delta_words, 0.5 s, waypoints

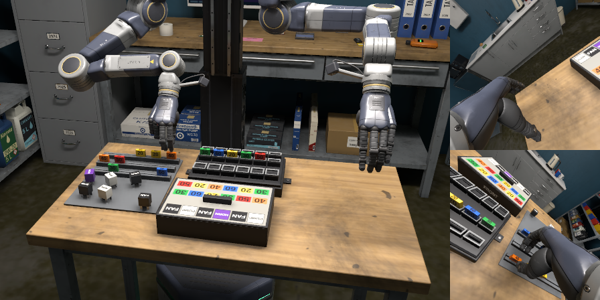R -160 615 1220, 0 100 0, -17 0 -99, 26, tips 15 26 124, 24 67 125, 6 67 125, -10 40 66, -21 39 60. L 318 495 935, -1 100 1, 17 0 99, 96, tips 15 12 123, 21 -106 124, 4 -106 125, -13 -107 122, -28 -104 102. Base. Camera 1566, 0 46 89, 100 0 0

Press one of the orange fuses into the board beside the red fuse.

R right 2 down 27 away 1 tipaway 0 close 16t500507500i500490500m500491500r500500500l500500500 L right 0
